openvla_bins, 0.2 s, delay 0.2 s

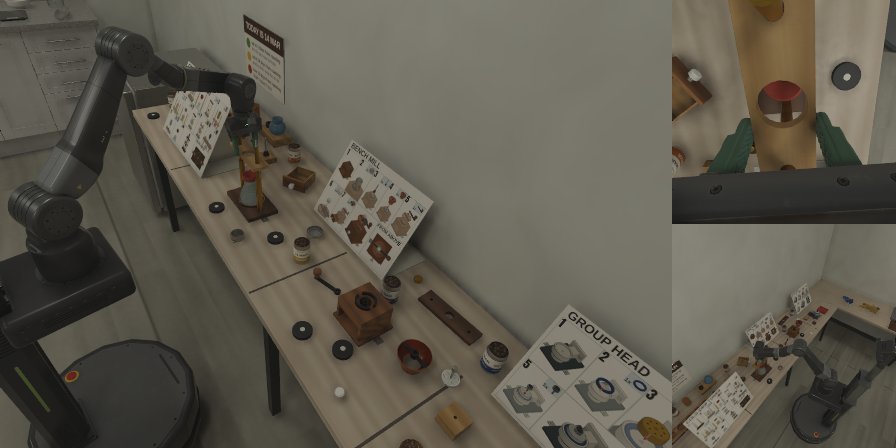R -316 -261 1467, -7 77 64, -83 31 -46, 57. Base. Camera 982, 7 -77 -64

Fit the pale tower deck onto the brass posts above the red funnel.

128 136 134 128 128 128 110 128 128 128
